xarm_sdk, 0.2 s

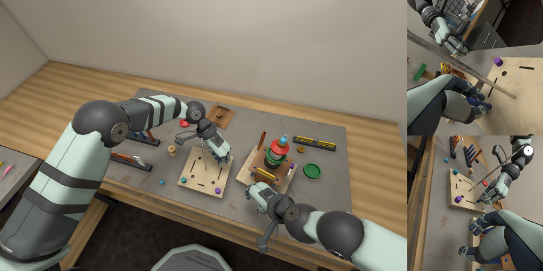R 390 -144 92, 0 0 -100, 71 71 0, 32, tips 13 17 105, 20 62 105, 5 62 105, -8 34 55. L 505 -1 68, -1 -3 -100, 35 94 -3, 8, tips 12 -28 104, 20 -47 105, 5 -50 105, -8 -36 47. Base. Camera 219 -87 675, 50 23 -83, 32 -94 -7
right.set_servo_cartesian([390.0, -144.3, 92.4, -180.0, 0.0, 134.9])
right.set_gripper_position(337)
right.move_thumb(12.9, 17.1, 104.8)
right.move_index(20.1, 61.7, 105.1)
right.move_middle(5.2, 61.6, 105.0)
right.move_ring(-8.3, 33.6, 55.3)
left.set_servo_cartesian([505.3, -1.2, 68.3, -178.5, 0.2, 159.7])
left.set_gripper_position(86)
left.move_thumb(12.4, -27.7, 104.3)
left.move_index(20.3, -46.9, 105.4)
left.move_middle(4.8, -49.9, 105.3)
left.move_ring(-8.3, -35.8, 46.8)
base.move(0.0, 0.0, 0.0)

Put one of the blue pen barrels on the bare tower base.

right.set_servo_cartesian([389.8, -144.2, 92.3, -180.0, 0.0, 134.9])
right.set_gripper_position(338)
right.move_thumb(13.0, 17.1, 104.8)
right.move_index(20.1, 61.1, 105.0)
right.move_middle(5.2, 61.7, 105.0)
right.move_ring(-8.3, 33.6, 55.4)
left.set_servo_cartesian([505.5, -1.3, 68.4, -178.5, 0.2, 159.7])
left.set_gripper_position(260)
left.move_thumb(12.4, -19.7, 104.3)
left.move_index(19.3, -58.9, 105.4)
left.move_middle(4.8, -58.9, 105.3)
left.move_ring(-8.3, -34.8, 50.8)
